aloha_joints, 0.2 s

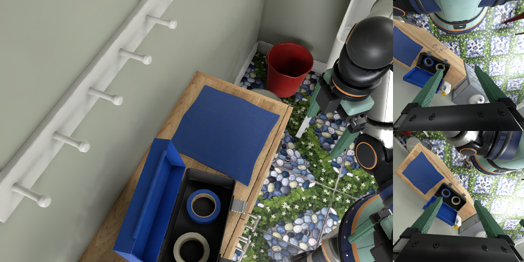R joints 8 143 38 94 -24 115 -143, 236 -255 615, 0 0 -100, 0 100 0, 80. L joints 160 0 -110 64 -20 108 -117, 284 -20 615, 0 0 -100, 0 100 0, 80. Torso joints 435. Camera 568 -1 1208, -16 -48 -86, -95 33 -1
[2.795, -0.003, -1.915, 1.110, -0.343, 1.889, -2.046, 1.00, 0.146, 2.504, 0.670, 1.636, -0.422, 2.010, -2.504, 1.00, 0.435]

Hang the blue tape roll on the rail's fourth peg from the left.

[2.794, -0.004, -1.915, 1.109, -0.343, 1.889, -2.046, 1.00, 0.144, 2.492, 0.657, 1.641, -0.415, 1.989, -2.482, 1.00, 0.435]
